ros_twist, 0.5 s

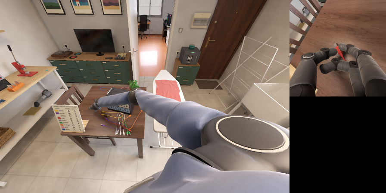R 1104 29 795, 68 12 -72, -21 -91 -35, 0, tips 0 -13 169, 15 10 175, -15 -25 119. Base. Camera 130 -48 1732, 61 -39 -69, -54 -84 0

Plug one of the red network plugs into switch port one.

twist: {linear: {x: 0.014, y: -0.032, z: 0.001}, angular: {x: 0.34, y: 0.02, z: -0.82}}
gripper: {position: 0.000}
thumb: {thumb_x: 0.000, thumb_y: 0.000, thumb_z: 0.000}
index: {index_x: 0.000, index_y: 0.000, index_z: 0.000}
middle: {middle_x: 0.000, middle_y: 0.000, middle_z: 0.000}
cmd_vel: {linear: {x: 0.000, y: 0.000}, angular: {z: 0.000}}
